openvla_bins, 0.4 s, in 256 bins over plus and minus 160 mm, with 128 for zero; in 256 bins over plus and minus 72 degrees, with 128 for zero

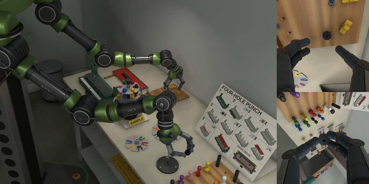R 190 237 1330, 62 68 38, 72 -70 7, 16, tips 0 -16 145, 12 16 146, -12 17 146. L 213 -16 2013, -4 82 57, 95 -15 28, 55, tips 0 37 145, 12 -35 147, -12 -36 146. Base. Camera 2038, 2 -81 -58

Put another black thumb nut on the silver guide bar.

128 128 128 128 128 128 2 128 128 128 128 128 128 128 128 128 129 127 131 128 128 128 112 128 128 128 128 128 128 128 128 128 128 128 128
